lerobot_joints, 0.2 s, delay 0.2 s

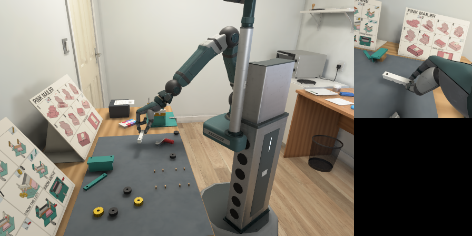R joints -78 13 120 -1 43, 140 557 76, -34 38 -86, 70 71 4, 1, tips 15 34 124, 16 56 125, 6 44 65. Torso joints 470. Base. Camera -671 995 527, 73 -56 -39, -61 -79 1
{"j1.pos": -78.4, "j2.pos": 12.7, "j3.pos": 119.9, "j4.pos": -0.9, "j5.pos": 42.6, "grip.pos": 1, "thumb_x.pos": 14.6, "thumb_y.pos": 34.0, "thumb_z.pos": 124.1, "index_x.pos": 16.0, "index_y.pos": 56.4, "index_z.pos": 125.4, "middle_x.pos": 6.3, "middle_y.pos": 43.9, "middle_z.pos": 64.7, "t1.pos": 469.9, "forward.pos": 0.0, "left.pos": 0.0, "turn_left.pos": 0.0}

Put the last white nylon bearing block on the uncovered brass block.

{"j1.pos": -78.5, "j2.pos": 5.6, "j3.pos": 113.7, "j4.pos": 12.4, "j5.pos": 42.7, "grip.pos": 0, "thumb_x.pos": 19.1, "thumb_y.pos": 59.9, "thumb_z.pos": 113.1, "index_x.pos": 20.9, "index_y.pos": 32.1, "index_z.pos": 113.7, "middle_x.pos": 6.3, "middle_y.pos": 44.9, "middle_z.pos": 62.7, "t1.pos": 469.9, "forward.pos": 0.1, "left.pos": 0.0, "turn_left.pos": 0.0}
